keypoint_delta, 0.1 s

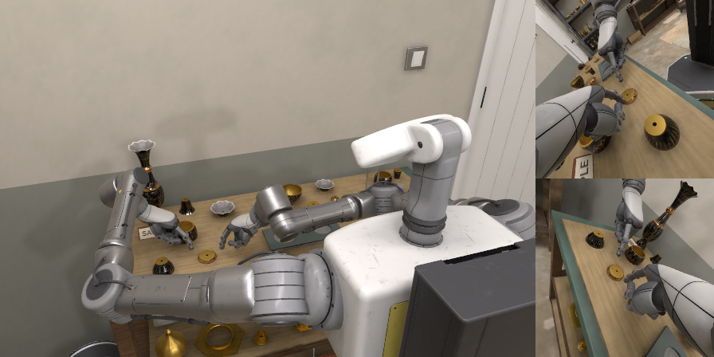R -95 760 933, 0 100 0, -80 0 60, 0, tips 27 84 102, 31 119 131, 6 44 69, -11 41 63. L -321 760 963, 0 100 0, -97 0 -23, 0, tips 27 -85 102, 32 -119 131, 6 -43 71, -11 -41 63. Base. Camera 1593, -1 48 88, 100 3 0

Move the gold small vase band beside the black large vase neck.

R498518500499500500499500500t500499501i501501500m500500500r500500500 L502518501500499500500499500t500500500i500500500m500500498r500500500 B500500500
